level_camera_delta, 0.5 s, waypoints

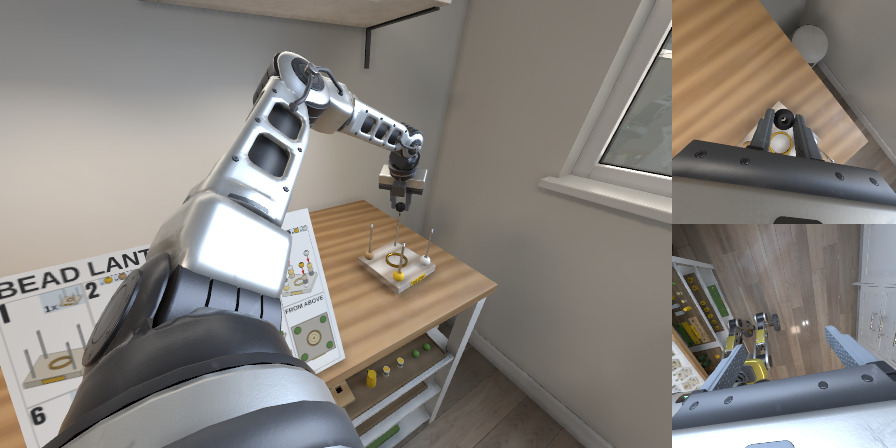R 399 20 -276, 0 100 0, 47 0 -88, 110. L 185 295 629, 16 91 37, 92 0 -40, 27. Base. Head 62 30. Camera 466, 0 50 87, 100 0 0

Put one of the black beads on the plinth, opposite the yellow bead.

R500500500 L500564500500500500485 E499500
